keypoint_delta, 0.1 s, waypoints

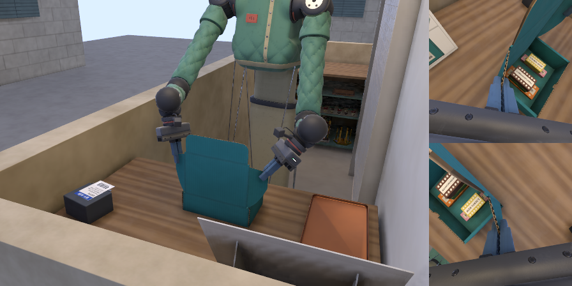R -115 526 1095, 17 95 -27, -83 -1 -55, 2. L 163 518 971, -68 73 -10, -13 1 99, 2. Base. Camera 709, 1 39 92, 100 -2 0

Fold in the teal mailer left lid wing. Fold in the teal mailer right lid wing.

R519500509480500485484500499 L489500536508500452516500464 B500500500
